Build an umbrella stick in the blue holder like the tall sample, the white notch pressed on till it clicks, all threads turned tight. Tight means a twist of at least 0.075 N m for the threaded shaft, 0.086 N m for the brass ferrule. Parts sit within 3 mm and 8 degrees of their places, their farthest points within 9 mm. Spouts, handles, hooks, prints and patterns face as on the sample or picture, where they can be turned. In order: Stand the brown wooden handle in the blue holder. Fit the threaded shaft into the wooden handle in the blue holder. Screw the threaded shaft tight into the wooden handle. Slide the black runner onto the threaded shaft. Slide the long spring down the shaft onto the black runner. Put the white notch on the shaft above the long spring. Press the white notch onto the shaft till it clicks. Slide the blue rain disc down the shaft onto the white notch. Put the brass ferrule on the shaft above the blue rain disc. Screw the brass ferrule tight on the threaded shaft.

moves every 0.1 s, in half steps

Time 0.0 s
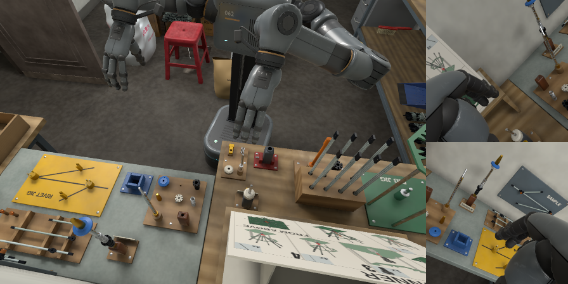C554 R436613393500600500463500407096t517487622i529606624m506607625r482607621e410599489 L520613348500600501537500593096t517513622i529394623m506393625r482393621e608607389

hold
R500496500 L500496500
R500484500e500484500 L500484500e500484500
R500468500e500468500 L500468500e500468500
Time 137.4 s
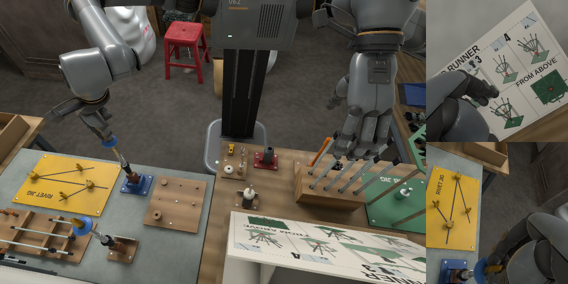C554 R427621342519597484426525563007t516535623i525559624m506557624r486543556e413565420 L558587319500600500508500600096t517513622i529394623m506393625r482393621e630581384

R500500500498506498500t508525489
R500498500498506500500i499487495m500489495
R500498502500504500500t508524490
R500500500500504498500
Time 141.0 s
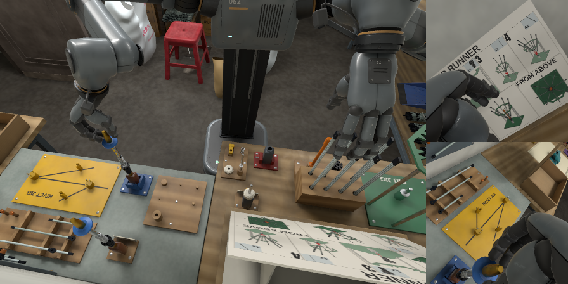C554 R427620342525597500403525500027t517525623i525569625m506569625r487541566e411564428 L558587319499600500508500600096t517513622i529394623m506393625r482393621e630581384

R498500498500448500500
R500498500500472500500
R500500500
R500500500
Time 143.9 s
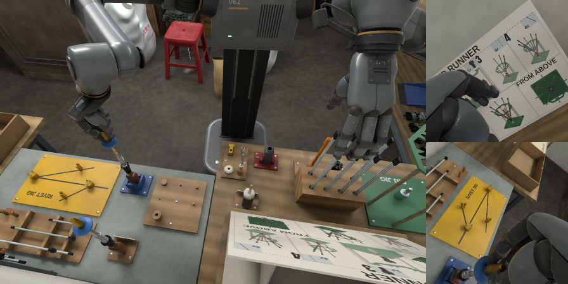C554 R427621342523597492408525530000t512537622i525560625m506544620r487542557e412564425 L558587319500600500508500600096t517513622i529394623m506393625r482393621e630581384

R500498502500508498500t513536480i498470485r500501499
R500498502500510498500
R500498502502510498500
R500498502502508498500
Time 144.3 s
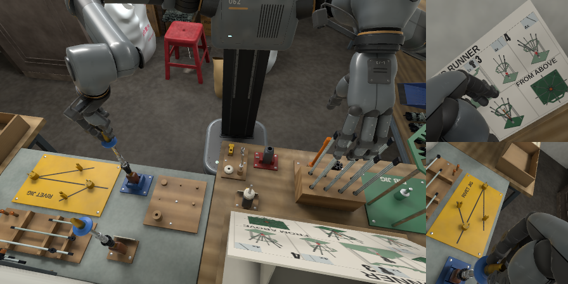C554 R427621342523597490410525536000t513537622i525560625m506544620r486542557e412564424 L558587319500600500508500600096t517513622i529394623m506393625r482393621e630581384

R502498500
R502498500500504498500
hold
R502498502500504498500
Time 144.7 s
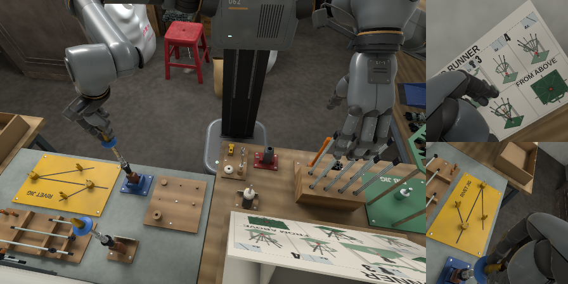C554 R427621342523597489411525538000t514537622i525560625m506544620r486542557e412564424 L558587319500600500508500600096t517513622i529394623m506393625r482393621e630581384

hold
R500498502502506498500t513537480m500491494
R500498502502508498500
R502498502500510500500
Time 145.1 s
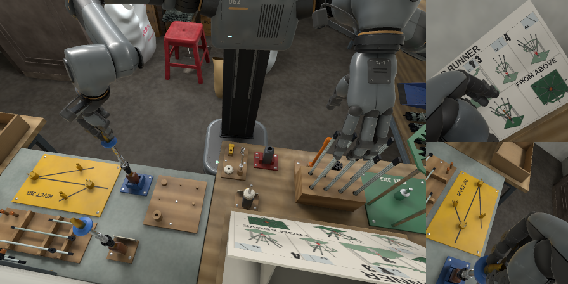C554 R427621342523597489413525542000t515537622i525560625m506543619r486542557e412564424 L558587319500600500508500600096t517513622i529394623m506393625r482393621e630581384

R502498502500510500500
Ri498469485
R500498500502504498500
R500498500502506498500
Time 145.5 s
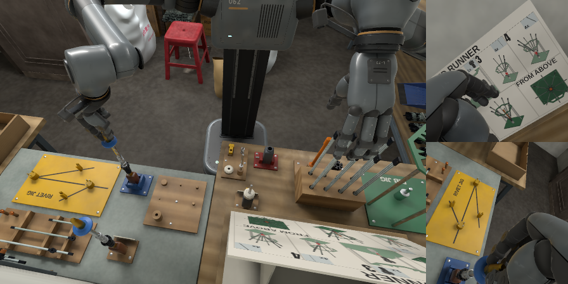C554 R427621342522597488414525545000t516537622i525560626m506543619r486542557e412565423 L558587319500600500508500600096t517513622i529394623m506393625r482393621e630581384

hold
R502498502500504498500
R502498502500504498500
R502498502500504498500
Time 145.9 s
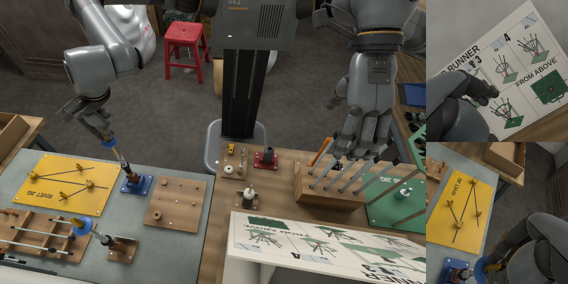C554 R427621342522597487416525547000t516537622i525560626m506543619r486542557e413565423 L558587319500600500508500600096t517513622i529394623m506393625r482393621e630581384

R500498502500504498500
hold
R500498502500504498500i498468484
hold
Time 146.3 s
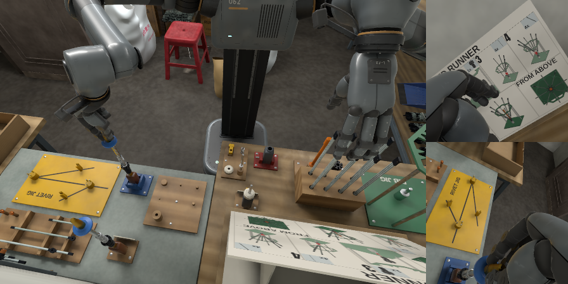C554 R427621342522597486417526549000t516536622i525560626m506543619r486542557e412565423 L558587319500600500508500600096t517513622i529394623m506393625r482393621e630581384

R502498502502504498500
R502498500502508500500
R502498500500510500500
R502498502500508498500
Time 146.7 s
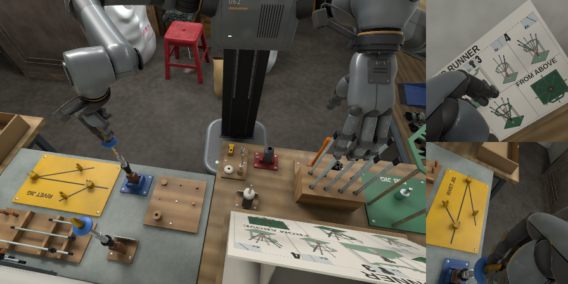C554 R427621342520597485419525553000t516536622i525560626m506543619r486542557e413565422 L558587319500600500508500600096t517513622i529394623m506393625r482393621e630581384

R502498502500508498500
R500498502500508498500
hold
R502498502502504498500
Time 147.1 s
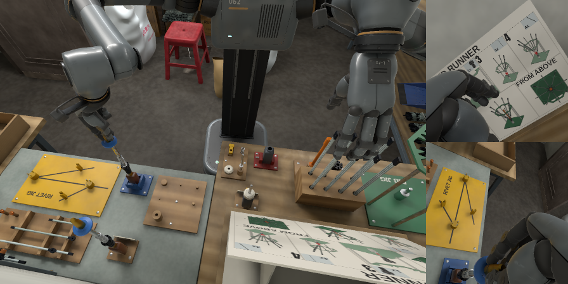C554 R427621342520597485421525556000t516536622i525560626m506543619r486542557e413565422 L558587319500600500508500600096t517513622i529394623m506393625r482393621e630581384

hold
R502498500500504498500
R500498500500506498500
R500498502500506498500
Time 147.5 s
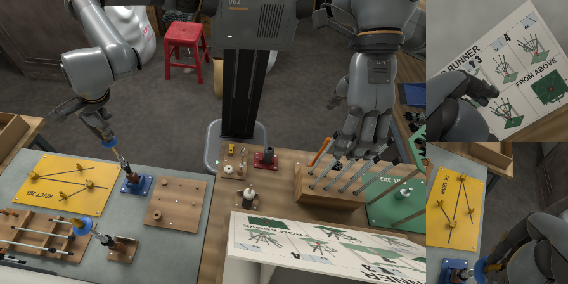C554 R427621342520597484423525559000t516536622i525560626m506543619r486542557e413565421 L558587319500600500508500600096t517513622i529394623m506393625r482393621e630581384

R502498502500508498500
R502498502500510498500t512537480i498468483
R502498502500510498500
R502498502500510498500
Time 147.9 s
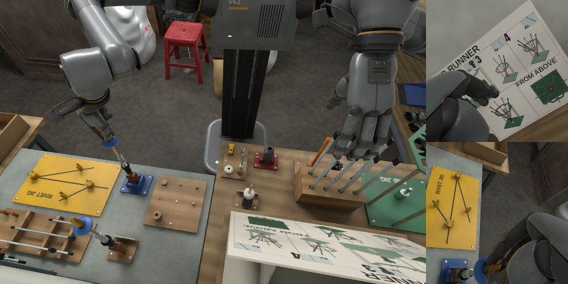C554 R427621342519597483427525563000t516536623i525560625m506543619r486542557e413565421 L558587319500600500508500600096t517513622i529394623m506393625r482393621e630581384

R502498500500510498500
R500498500500510498500
R500498502500510498500
R502498502502510498500
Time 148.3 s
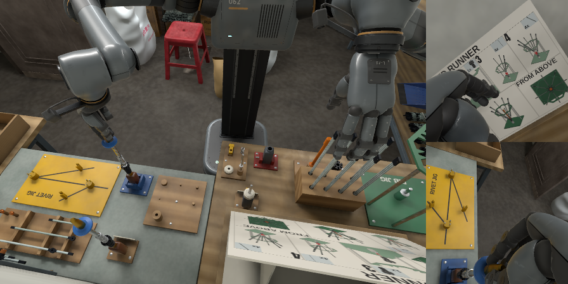C554 R427621342518597481431526568000t516536623i525560625m506543619r486542557e413565420 L558587319500600500508500600096t517513622i529394623m506393625r482393621e630581384

R502498502502508498500
R502498500500506498500
hold
hold
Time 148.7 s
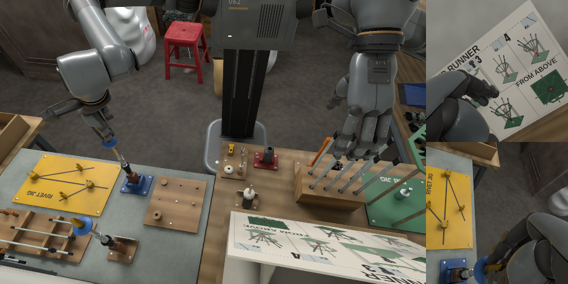C554 R427621342517597481433525570000t516536623i525560625m506543619r486542557e414565419 L558587319500600500508500600096t517513622i529394623m506393625r482393621e630581384

R500498502500500498500t510529487i498475489m500495496
Rt503510497i499491497m500498499
Rt500499500i500501500m500501500
R502500502500500500500t500499500i500501500m500502500
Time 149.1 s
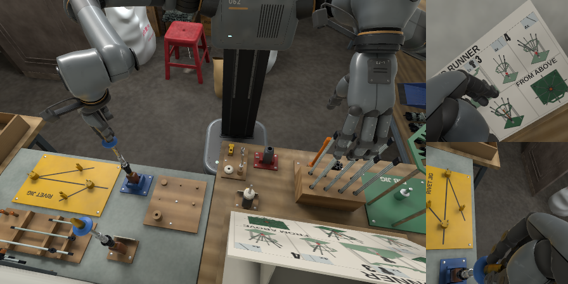C554 R427621342517597481433526570001t517535623i525561626m506543619r486542557e414565420 L558587319499600500508500600096t517513622i529394623m506393625r482393621e630581384

Rt500499500i500501500m500503500
R500500500500496498500t500498499i500501499m500503500
R498498500500480498500t500495500i500504499m500510502r500499502
R498500500500462500500t500489500i501509498m500523504r500499505
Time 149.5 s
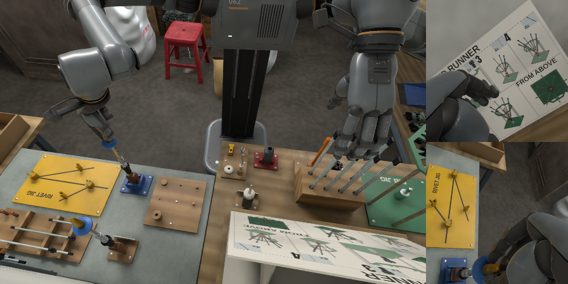C554 R427621342520597483426526562010t517531623i525565625m506550620r487542557e413565420 L558587319499600500508500600096t517513622i529394623m506393625r482393621e630581384

R496500500500438502500i501508499m500524505r500499505
R496498498500422502500t500495501i500503500m500515504r500499506
R498498498500430500500m500505502r500499505
R500500500500448500500t500501500i500497500r500499504
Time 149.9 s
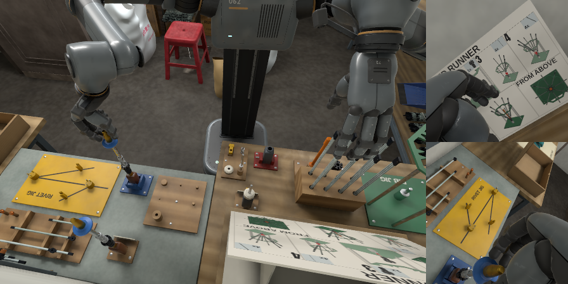C554 R427621342525597496405526518029t517524624i526570625m506569625r487540565e411565426 L558587319499600500508500600096t517513622i529394623m506393625r482393621e630581384

R500500500500472500500r500500503e496492516
R500500500t500501500i500499500
Rr500500501
hold
hold
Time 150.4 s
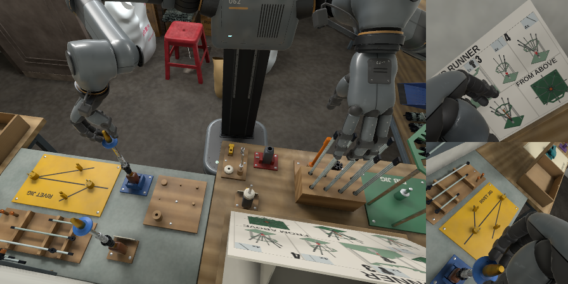C554 R427621342525597498404526511027t517525624i525569625m506569625r487540567e411564427 L558587319499600500508500600096t517513622i529394623m506393625r482393621e630581384

hold
R500502500t500505500i500495500m500495500
R500504500
Rt500505500i499495500m500495500
Rt500505500i499494500m500495500
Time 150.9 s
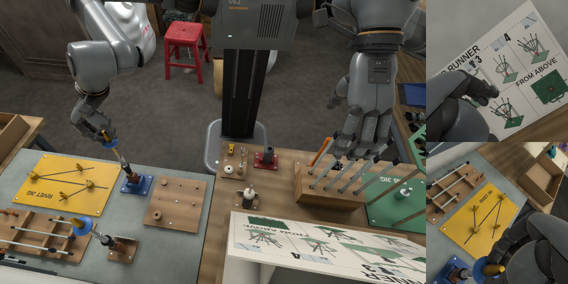C554 R427621342526597498404526511018t517529624i525564625m506564625r487540567e411564427 L558587319499600500508500600096t517513622i529394623m506393625r482393621e630581384

Rt500504500i499495500m500495500
R500500500498502500500t500505500i499494500m500495500
Rt500500499i500499500m500495500
Rm500495500
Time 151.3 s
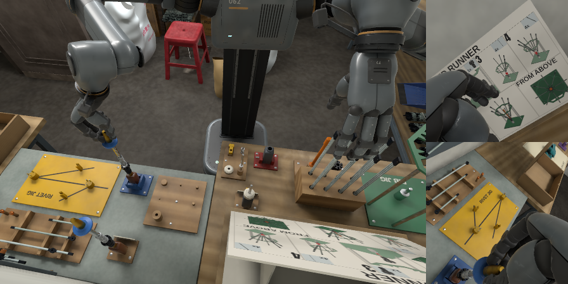C554 R427621342525597496404526512011t516532624i525561626m506558625r487540567e411564427 L558587319499600500508500600096t517513622i529394623m506393625r482393621e630581384

Ri500500499m500495500
Rm500495500
Rt502513497i499491497m500495497r500500499
R502500502500502500500t503524492i499486495m500491494r500500497
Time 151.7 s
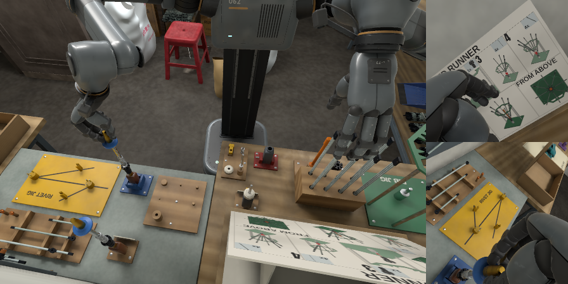C554 R427621342525597497404526512008t517532623i525560625m506553625r487540567e411564427 L558587319499600500508500600096t517513622i529394623m506393625r482393621e630581384

R502498502500508500500t504531487i499482493m500489492
R500498500500516500500m500491494r500500497
R500498500500526500500i498480492m500496498r500500497
R502498502502536498500i498479492m500499500r500500497
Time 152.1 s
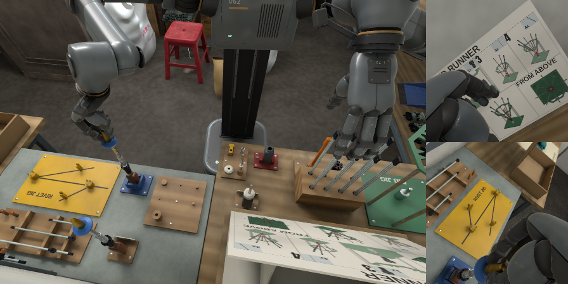C554 R427621342524597493406525523000t515536622i525561625m506545619r487540563e411564426 L558587319500600500508500600096t517513622i529394623m506393625r482393621e630581384

R502498502502540498500m500500501r500500497
R502498502500538500500i498478491r500500497
R502498502500532500500t508530486i498476490m500498500
R502498502500524498500t509534482i498474488m500496498r500501497
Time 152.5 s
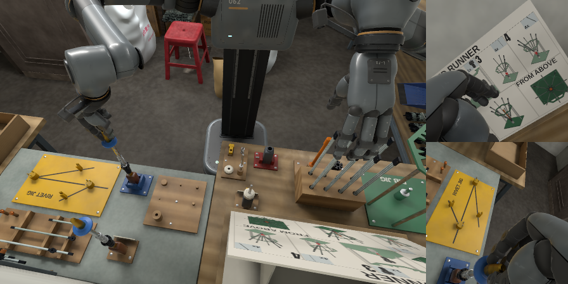C554 R427621342521597487416525548000t513537622i525561625m506546620r487540559e412565423 L558587319500600500508500600096t517513622i529394623m506393625r482393621e630581384

R502498500500516498500t510535481i498473488m500495498
R502498500500512498500t511536479i498471486m500495497
R502498500500510498500r500501499
R502498502500508498500
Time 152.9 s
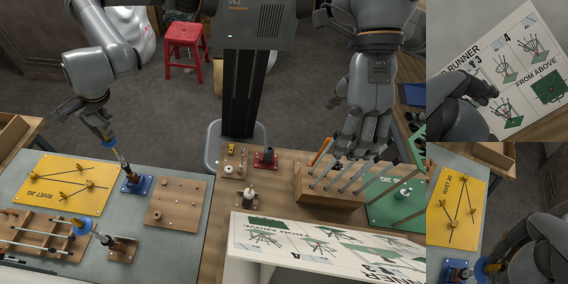C554 R427621342520597485421525556000t513538622i525561625m506545620r487541557e413566421 L558587319500600500508500600096t517513622i529394623m506393625r482393621e630581384

R500498502500508498500t512535480m500490493r500501499
R500498500500508498500
R502498500500508500500
R502498502500508500500
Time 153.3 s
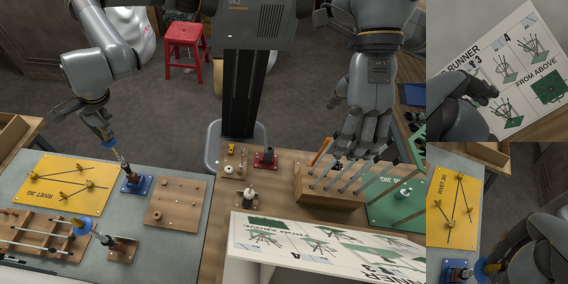C554 R427621342519597483425525561000t513538622i525561625m506545620r486542556e413566421 L558587319500600500508500600096t517513622i529394623m506393625r482393621e630581384

R502498502500508498500
R502498502500510498500
R500498502500510498500
R500498500500510498500
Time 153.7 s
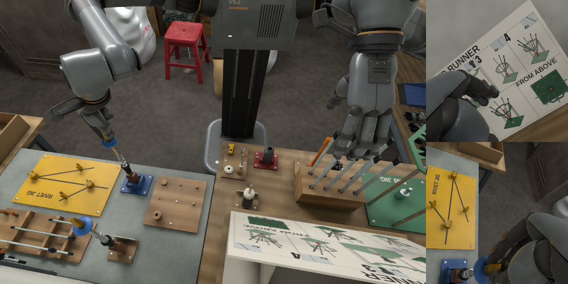C554 R427621342518597482429525566000t512538622i525561625m506545620r486542556e413566420 L558587319500600500508500600096t517513622i529394623m506393625r482393621e630581384

R502498500500510498500t514535481m500492494
R502498502500508498500
hold
hold
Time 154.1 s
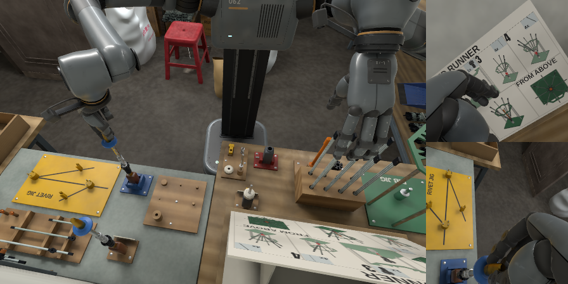C554 R427621342517597481432525569000t513538622i525561625m506545620r486542556e414566420 L558587319500600500508500600096t517513622i529394623m506393625r482393621e630581384

Rt511528487i498478491m500494496
Rt504510497i499492498m500498499
Rt500499500i500501500m500501500
Rt500499500i500501500m500502500
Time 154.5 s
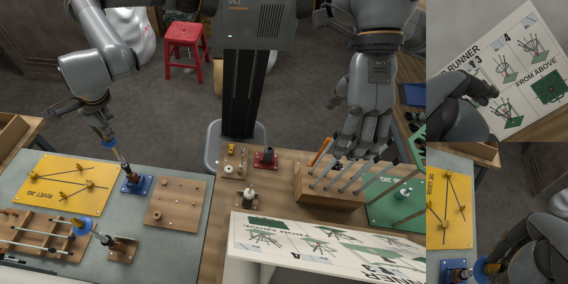C554 R427621342517597481432525569000t512537622i525562626m506545620r486542556e414566420 L558587319499600500508500600096t517513622i529394623m506393625r482393621e630581384

R500498500500500498500t500498500i500501500m500502500
Rt500498499i500501499m500503500
R500500500t501495500i500504499m500509501r500499502
R500498500t502490501i501510499m500519504r500499505e502492500
